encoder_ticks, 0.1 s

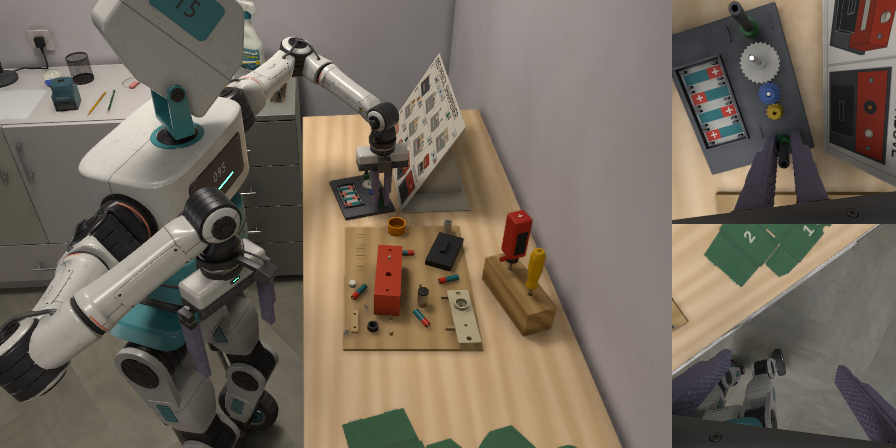R joints 125 69 -91 119 -62 111 -104, 330 -310 301, 0 0 -100, -36 -93 0, 128. L joints 109 88 -124 112 -95 76 141, 350 448 31, 0 0 -100, 89 45 0, 17. Torso joints 393. Base. Camera 722 -875 1094, -27 72 -64, 94 34 -3
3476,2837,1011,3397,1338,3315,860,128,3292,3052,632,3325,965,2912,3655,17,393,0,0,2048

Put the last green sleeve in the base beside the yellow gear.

3475,2835,1011,3396,1338,3315,860,128,3284,3048,628,3321,963,2901,3655,9,393,0,0,2048
